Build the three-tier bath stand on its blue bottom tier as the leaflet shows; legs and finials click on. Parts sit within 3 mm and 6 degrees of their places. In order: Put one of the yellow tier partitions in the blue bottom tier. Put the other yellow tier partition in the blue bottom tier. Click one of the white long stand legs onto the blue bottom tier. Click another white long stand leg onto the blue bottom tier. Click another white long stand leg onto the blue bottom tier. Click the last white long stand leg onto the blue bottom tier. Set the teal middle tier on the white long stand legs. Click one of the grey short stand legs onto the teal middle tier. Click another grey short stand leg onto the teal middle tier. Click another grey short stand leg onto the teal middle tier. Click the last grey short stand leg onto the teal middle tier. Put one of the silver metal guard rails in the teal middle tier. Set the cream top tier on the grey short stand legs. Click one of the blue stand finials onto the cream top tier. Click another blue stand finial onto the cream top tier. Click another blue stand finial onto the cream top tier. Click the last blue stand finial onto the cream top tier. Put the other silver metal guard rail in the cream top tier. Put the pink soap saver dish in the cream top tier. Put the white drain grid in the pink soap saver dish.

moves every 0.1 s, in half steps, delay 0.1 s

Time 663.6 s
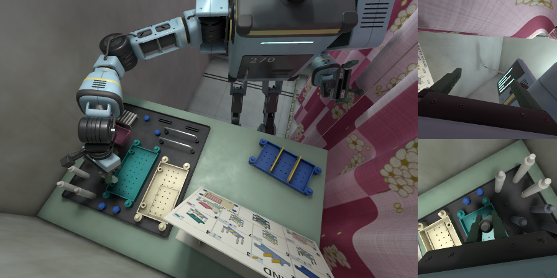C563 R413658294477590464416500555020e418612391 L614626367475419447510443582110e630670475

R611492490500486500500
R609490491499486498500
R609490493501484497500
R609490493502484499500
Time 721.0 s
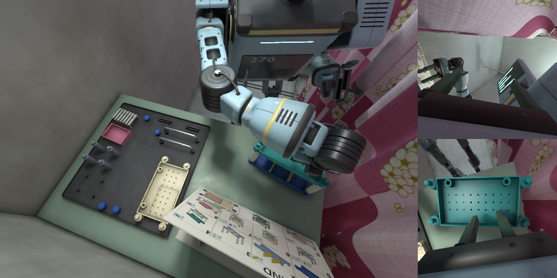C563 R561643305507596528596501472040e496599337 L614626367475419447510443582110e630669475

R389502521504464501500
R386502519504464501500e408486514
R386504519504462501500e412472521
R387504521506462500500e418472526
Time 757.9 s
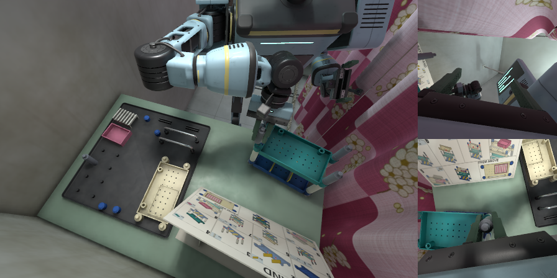C563 R534634318486591460405500532021e464587346 L614626367475419447510443582110e630670475

R506502500
hold
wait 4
R498506494
R497512491499500498500
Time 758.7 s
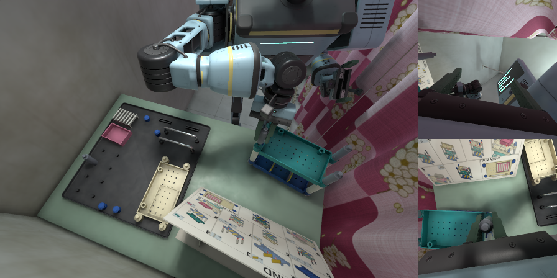C563 R535635318486591460405500532021e465588346 L614626367475419447510443582110e630670475

R496518493
R497520499
R501524502
R501526502
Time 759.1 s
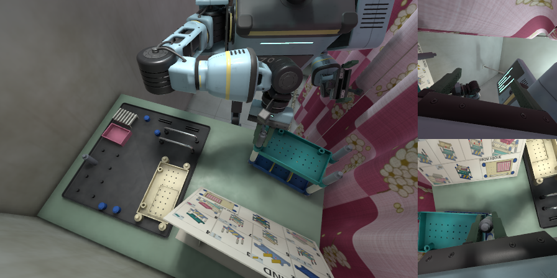C563 R535638317487591460405501532021e464590346 L614626367475419447510443582110e630670475

R500528500
R500532500
R500534500
R500532500
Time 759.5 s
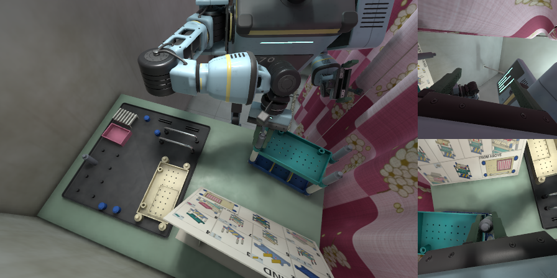C563 R535640317487590459405501532021e464591345 L614626368475419447510443582110e630670475

R500518500
R500506500
R500502500
hold
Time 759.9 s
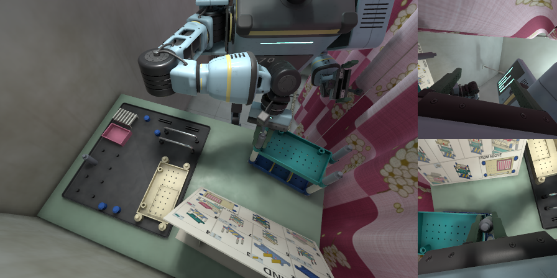C563 R535640317487590459405501532020e464591345 L614626367475419447510443582110e630670475

hold
hold
R500502500501500502519
hold
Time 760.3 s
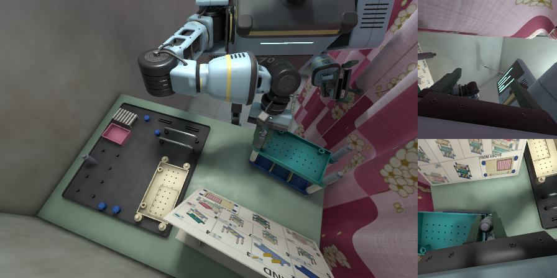C563 R535641317487590459405501532029e464591345 L614626368475419447510443582110e630670475

R500498500
hold
hold
R500490500
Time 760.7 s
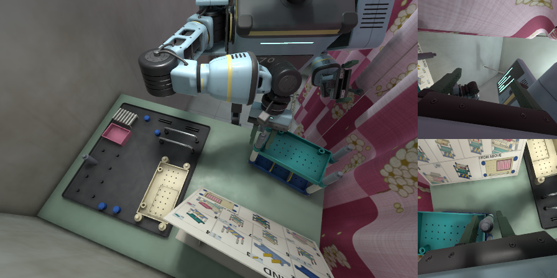C563 R535640317486590459405500532039e465591345 L614626368475419447510443582110e630670475

R500478500
R500462500
R497446499
R480430498
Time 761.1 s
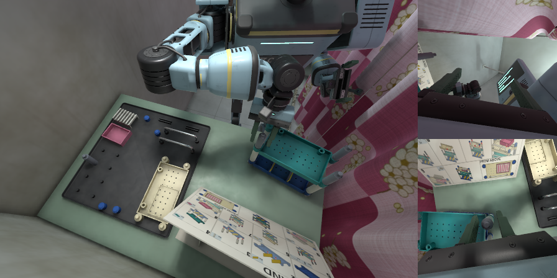C563 R534632317486590459405500532039e464587346 L614626367475419447510443582110e630670475

R458428500499502498500e462464530
R426458500499506498500
R399496500502508499500
R388520500503508501500
